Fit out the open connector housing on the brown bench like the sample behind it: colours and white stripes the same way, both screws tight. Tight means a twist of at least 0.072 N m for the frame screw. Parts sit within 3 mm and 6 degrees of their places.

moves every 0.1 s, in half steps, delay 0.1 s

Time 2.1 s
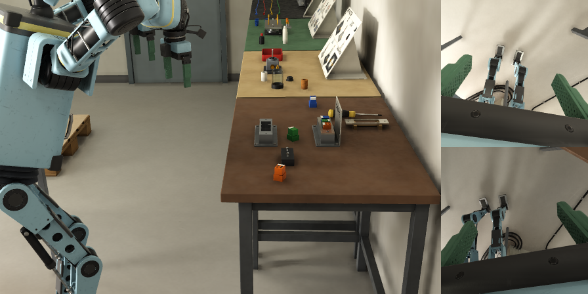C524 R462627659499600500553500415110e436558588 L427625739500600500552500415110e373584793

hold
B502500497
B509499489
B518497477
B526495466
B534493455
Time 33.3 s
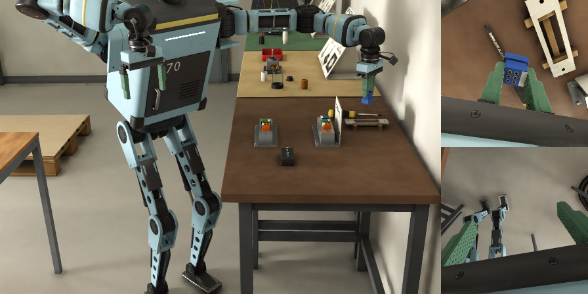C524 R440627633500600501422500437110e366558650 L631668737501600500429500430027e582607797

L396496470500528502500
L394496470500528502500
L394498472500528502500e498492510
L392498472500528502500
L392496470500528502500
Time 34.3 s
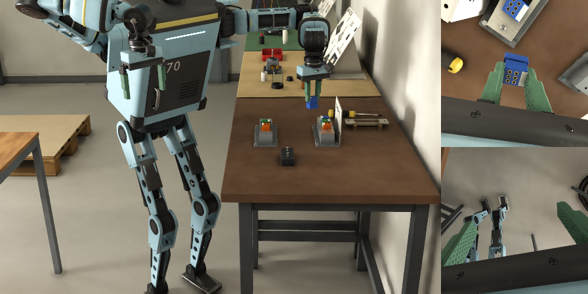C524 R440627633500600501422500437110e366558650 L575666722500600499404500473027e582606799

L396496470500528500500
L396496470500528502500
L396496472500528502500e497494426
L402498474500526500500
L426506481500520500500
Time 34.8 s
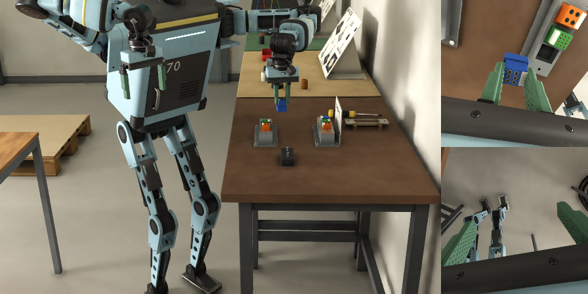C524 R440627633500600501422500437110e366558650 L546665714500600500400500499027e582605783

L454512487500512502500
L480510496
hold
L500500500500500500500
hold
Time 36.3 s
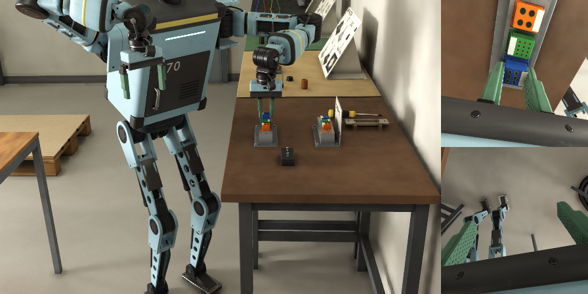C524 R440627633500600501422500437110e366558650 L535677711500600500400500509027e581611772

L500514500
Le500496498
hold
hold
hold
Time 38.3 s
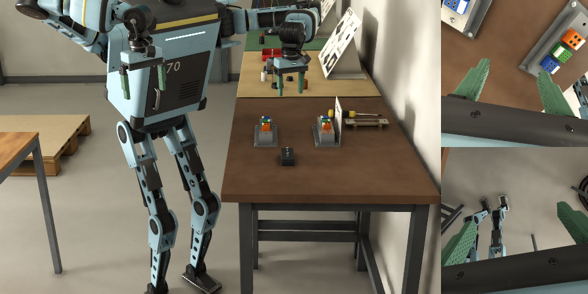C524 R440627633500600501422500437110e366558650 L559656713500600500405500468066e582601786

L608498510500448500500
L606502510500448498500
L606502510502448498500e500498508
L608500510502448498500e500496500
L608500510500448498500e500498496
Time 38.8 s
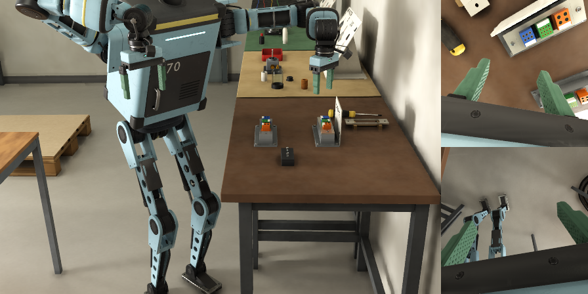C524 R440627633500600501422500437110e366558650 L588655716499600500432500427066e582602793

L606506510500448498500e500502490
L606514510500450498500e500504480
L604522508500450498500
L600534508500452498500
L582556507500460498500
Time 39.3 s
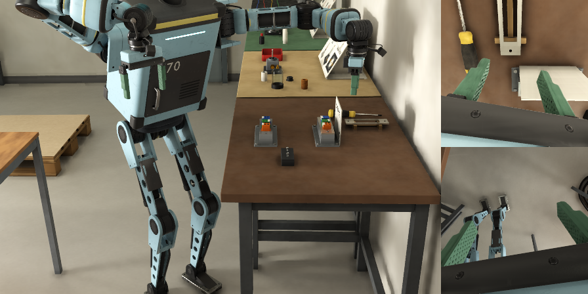C524 R440627633500600501422500437110e366558650 L617658718499600500473500404066e582602788

L558574505500472498500
L532576501500486498500
L512562498
L502540498
L498518498500500498500
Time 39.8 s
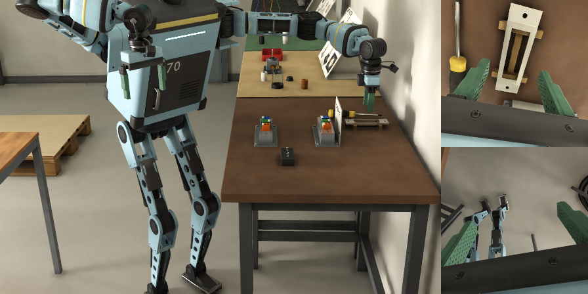C524 R440627633500600501422500437110e366558650 L628675719499600500491500400066e582610780

hold
L498500500
hold
L500508500
L500522500
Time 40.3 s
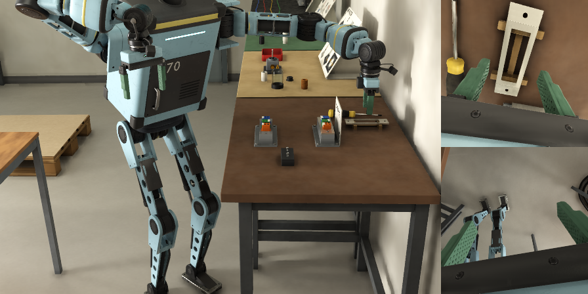C524 R440627633500600501422500437110e366558650 L628677719500600500491500400066e582611780

L498536500e500508496
L498544500
L498540502
L500528500
L500518500
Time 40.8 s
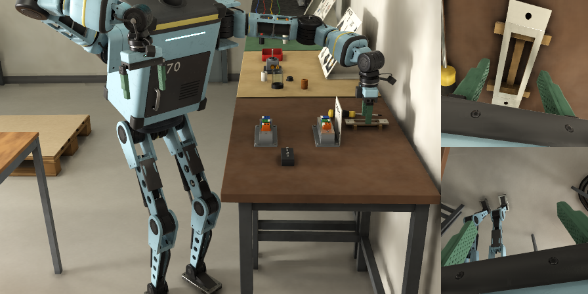C524 R440627633500600501422500437110e366558650 L627686719500600500491500400066e582614779

hold
hold
L500500502500500500460
L500500500500500500460
L500500500500500500460
L500500500500500500460
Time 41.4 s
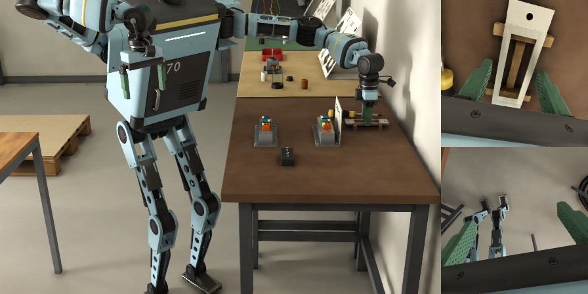C524 R440627633500600501422500437110e366558650 L627688719500600500491500400052e582615779

L500500500500500500490
L500500500500500500490
L500496500500500500490
L500478500
L502456500
L500446500
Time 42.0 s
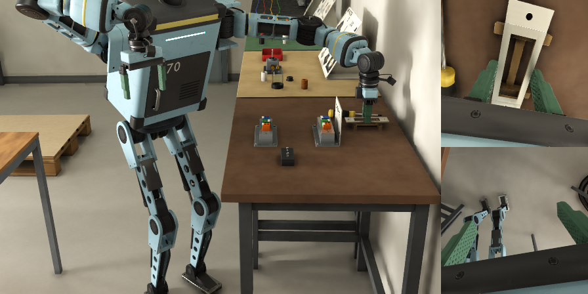C524 R440627633500600501422500437110e366558650 L627685719500600500491500400045e582615779

L498452500
L500472500
L500490500
hold
hold
hold
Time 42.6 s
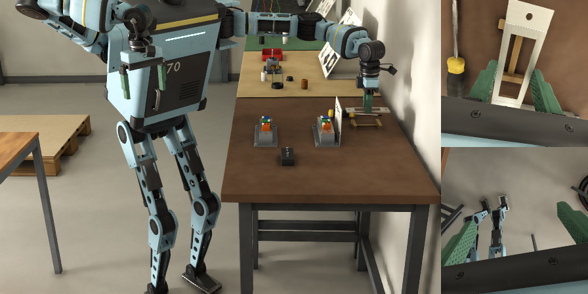C524 R440627633500600501422500437110e366558650 L627676719500600500491500400045e582611781

hold
hold
L500500502
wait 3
L500480500
L500458500
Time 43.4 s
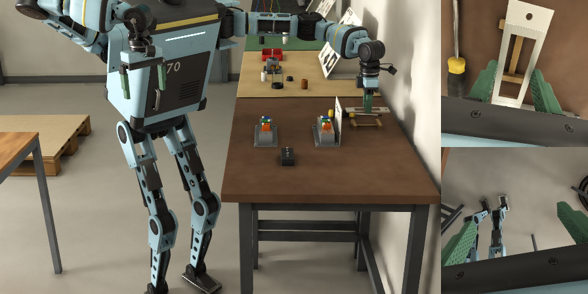C524 R440627633500600501422500437110e366558650 L627676719500600500491500400045e582611781

L500428498e500466504
L494412498500502500500e500458506
L472410494500514500500e500460514
L446424491500526502500e500468522
L422442487500536502500
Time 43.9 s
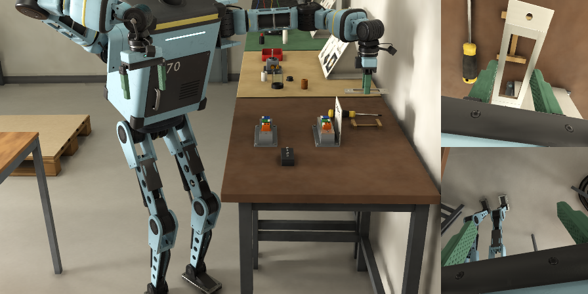C524 R440627633500600501422500437110e366558650 L623656718501600500484500401045e582603784

L406462484500544502500
L398478482500548502500
L396488482500550502500
L396494482500550502500
L396498482500550502500e500494496
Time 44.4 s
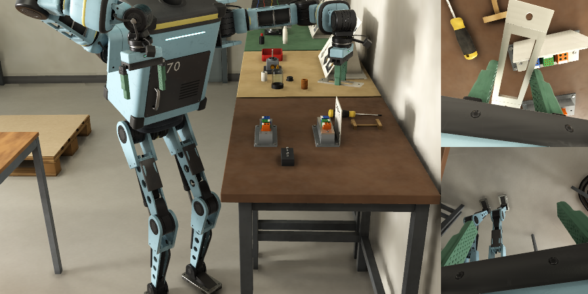C524 R440627633500600501422500437110e366558650 L598648715500600500445500417045e582599790

L396500480500550502500e500494490
L394500480500552500500e500496482
L394500480500550500500e498492472
L396502482500550502500
L398504482500550502500
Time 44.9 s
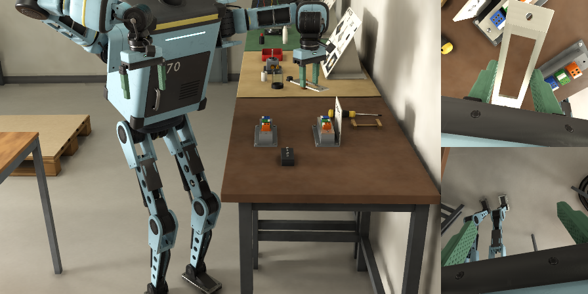C524 R440627633500600501422500437110e366558650 L569647710501600500413501451045e582598787

L396510482502550502500
L398514482500550502500
L400524484500548502500e493500446
L410542484500542500500
L426560487500536500500
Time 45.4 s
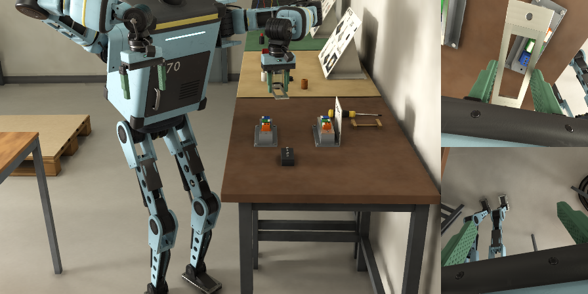C524 R440627633500600501422500437110e366558650 L542652705500600500400500495045e581598774

L454580493500522502500
L480588498500510502500
L496572500
L500550500
L500524500
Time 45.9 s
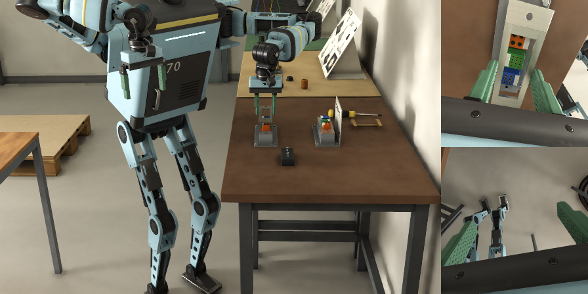C524 R440627633500600501422500437110e366558650 L534672704500600500400499510045e580608766

hold
hold
L502508500
L502516498
L502518498
L502516498
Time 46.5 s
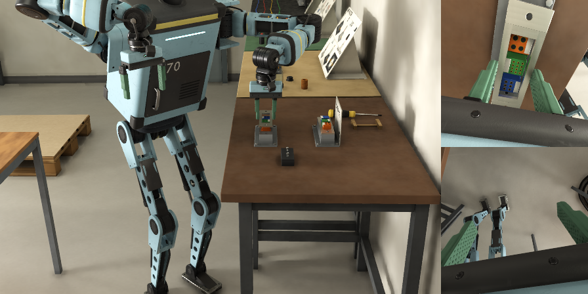C524 R440627633500600501422500437110e366558650 L534676704500600500400500509045e579610765

L500522500e498504496
L500526500
L500522500
L500514500
hold
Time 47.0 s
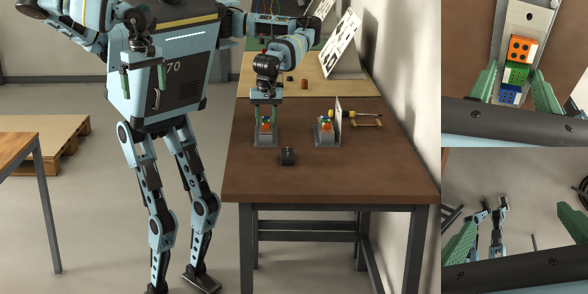C524 R440627633500600501422500437110e366558650 L534681703500600500400500509045e579613765

L500504500500500500500
hold
hold
L500504500500500500515
hold
hold
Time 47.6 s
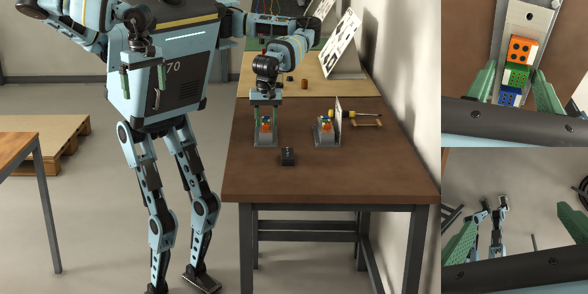C524 R440627633500600501422500437110e366558650 L534682703500600500400500509056e579613765

hold
L500488502
L500470500
L504460486500486500462
L509460466500464500500
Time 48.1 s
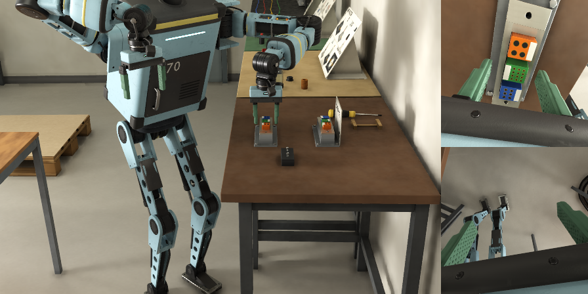C524 R440627633500600501422500437110e366558650 L534678703500600500400500508060e579612765

L515470444500442500500
L521486424500424500500e483492452
L525498414500414500500e479498444
L527500412500410498500e475502442
L525502414500410498500e471506442
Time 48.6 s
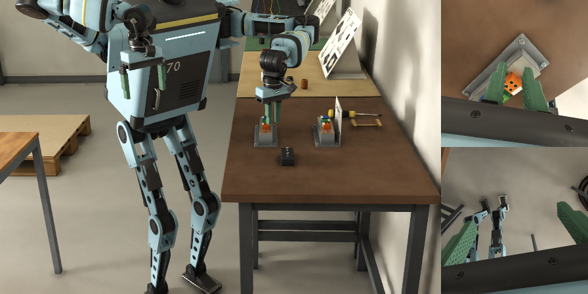C524 R440627633500600501422500437110e366558650 L539673685500600500415500447022e576609755

L525500412498410498500e467504441
L525506414498412498500e463508439
L525508414498412498500e459508439
L521514428498426500500e461510447
L513522454498454500500
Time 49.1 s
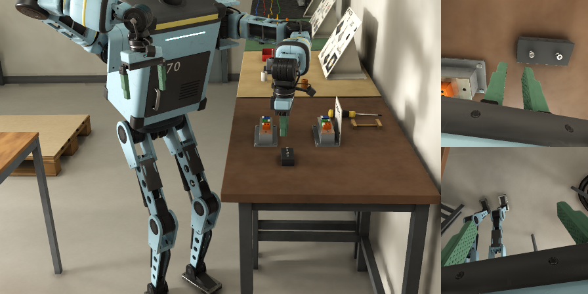C524 R440627633500600501422500437110e366558650 L546674662500600501482500402022e566611738

L508522478498476498500
hold
L500504498
hold
hold
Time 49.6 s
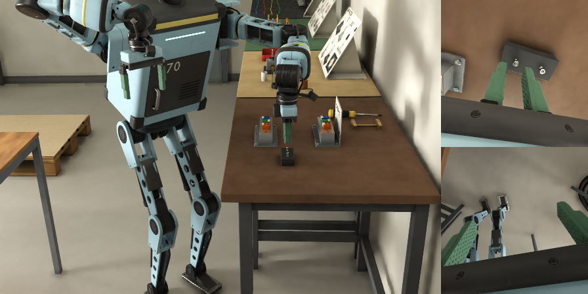C524 R440627633500600501422500437110e366558650 L547678658500600500498500400022e562613733

L500500500500500500500
hold
L502510500
L502522498
L502526498
L500520498
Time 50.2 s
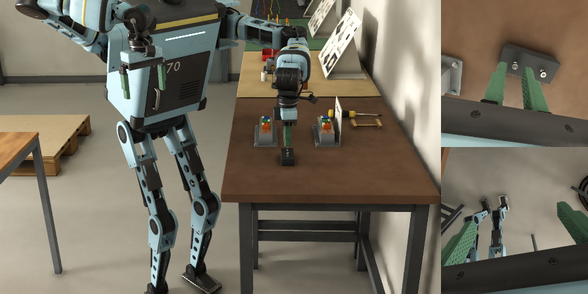C524 R440627633500600501422500437110e366558650 L547681657500600500498500400022e561615733

L500514500
L500510500
L500506500
hold
hold
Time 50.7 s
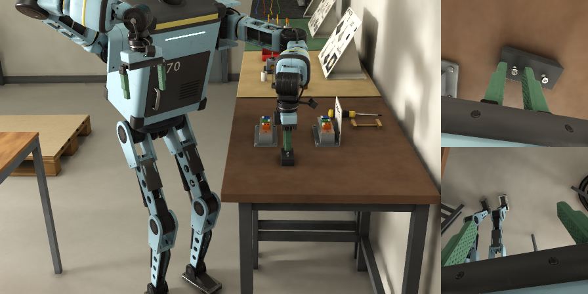C524 R440627633500600501422500437110e366558650 L547684657500600500498500400022e561617733

L500500500500500500478
hold
hold
hold
L500498500
L500488500
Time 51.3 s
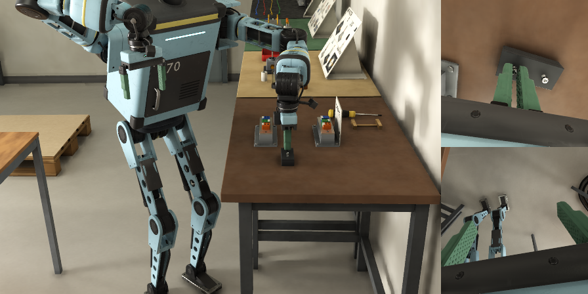C524 R440627633500600501422500437110e366558650 L547684657500600500498500400008e561617733

L500476500
L500470500
L500472500
L500482500
hold
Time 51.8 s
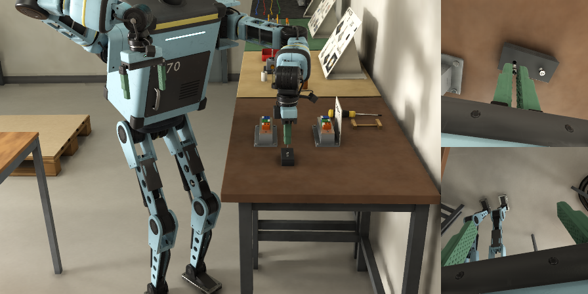C524 R440627633500600501422500437110e366558650 L547678657500600500498500400008e561614733

hold
L492496518500490500500
L479492542500476500500
L465488569500460500500e537486549
L454486589500450502500e543484559
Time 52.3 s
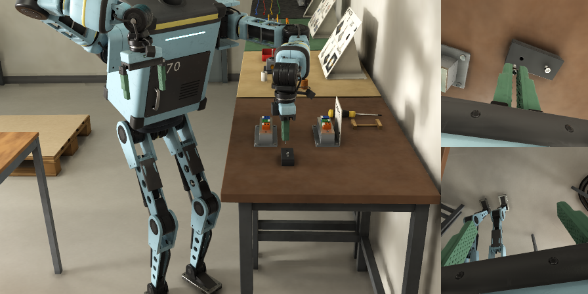C524 R440627633500600501422500437110e366558650 L545676661501600500507500400008e564613736

L450484597500446502500e539486559
L452488593502448502500
L463494571502458500500
L475506548502472500500
L488508522
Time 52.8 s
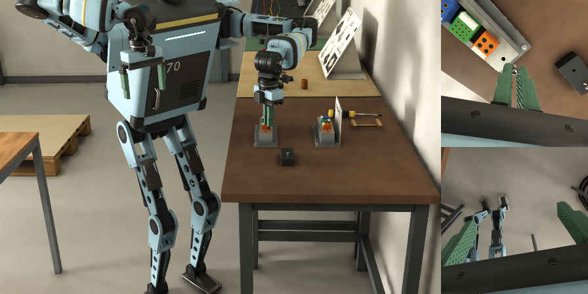C524 R440627633500600501422500437110e366558650 L534673684500600499550499413008e574610751

hold
hold
L500500500
L500502500500498500500
L502510498500494500500
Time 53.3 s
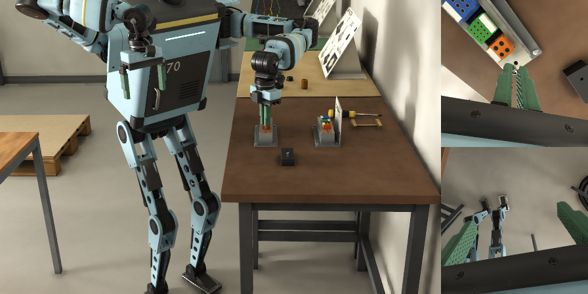C524 R440627633500600501422500437110e366558650 L532674687500600500554500416008e574611752

L504518498500492500500
L502520498
L500516500
L500514500
L500512500
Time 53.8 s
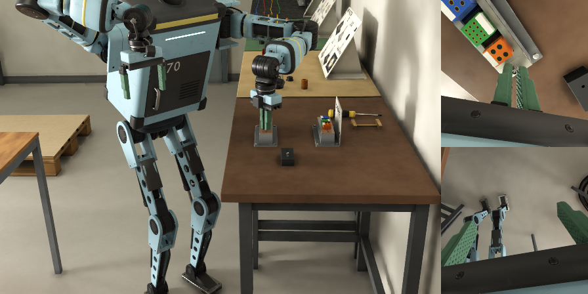C524 R440627633500600501422500437110e366558650 L532678687500600500557500418008e574613751

L500512500
L500510500
L500508500
hold
hold
L500508500502548500500e500496498
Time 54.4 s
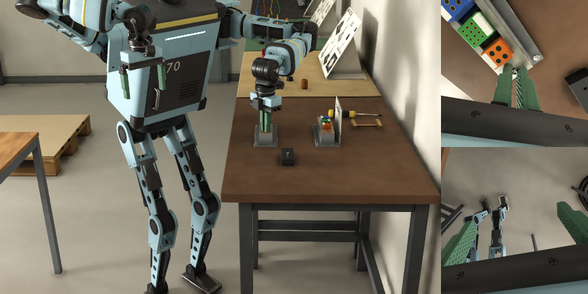C524 R440627633500600501422500437110e366558650 L532680687500600500557499418008e574614751

L500508500502598502500e500492498
L500508500500618502500e500492500
L500508500500618500500e500496500
L500508500500618500500e500496498
L500508500502620500500e500496498
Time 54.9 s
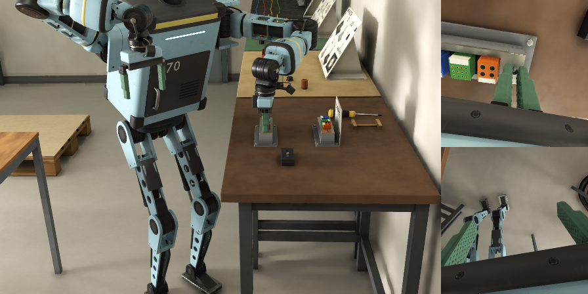C524 R440627633500600501422500437110e366558650 L532680687500600500472500404008e574612751

L500508500502620500500e500496498
L500508500502618502500e500496500
L500506500500618502500e500498500
L502506500500620500500
L502506500500620500500
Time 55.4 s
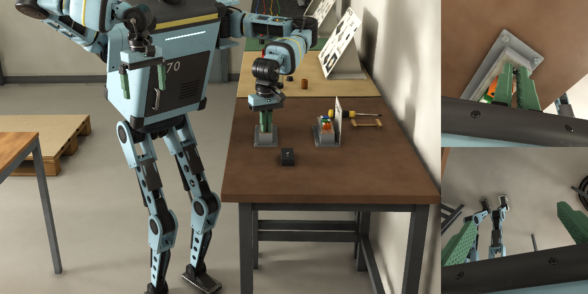C524 R440627633500600501422500437110e366558650 L532680687500600500402500481008e574611751

L502506500500620500500e500494498
L502506500500618500500
L502506500502618500500
L502506500502620500500e498496498
L502506500500620500500
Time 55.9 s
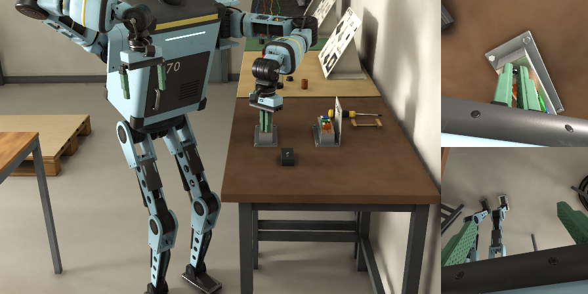C524 R440627633500600501422500437110e366558650 L532680687500600500439500579008e574610750

L502506500500618500500
L502506500500618500500e500494498
L502506500500618500500
L502506500500618500500
L502506500500620500500e500496500
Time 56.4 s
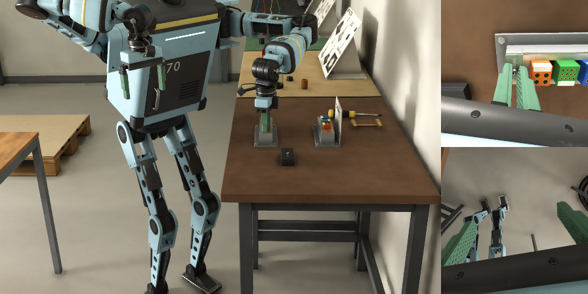C524 R440627633500600501422500437110e366558650 L532680687500600500543500590008e573608750

L502506500500618500500
L502506500500620500500
L502506500500618500500e500496500
L502506500500618500500
L502506500500612500500
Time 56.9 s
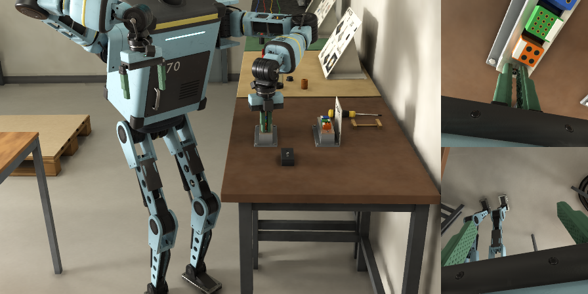C524 R440627633500600501422500437110e366558650 L532680687500600500600500504008e573607750

L502506500500572500500
hold
hold
hold
L502506500502452500514e498498496
